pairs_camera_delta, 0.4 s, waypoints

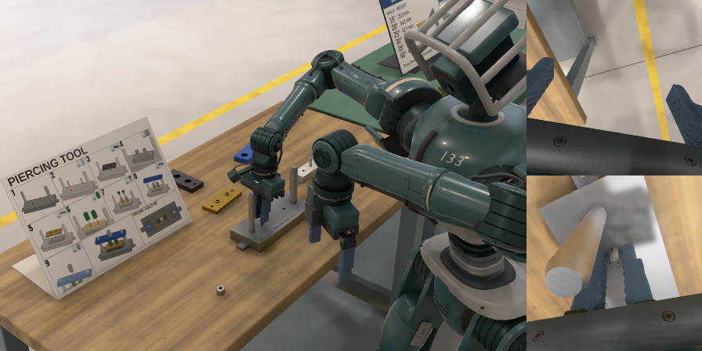R -5 102 1786, -6 88 47, -67 -38 64, 17. L 118 140 1244, 0 86 51, 37 47 -80, 110. Base. Camera 1052, 0 -86 -51

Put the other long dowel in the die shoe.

R: position x=+9 y=-50 z=+15 rotation rx=+0.9 ry=-0.1 rz=-1.6
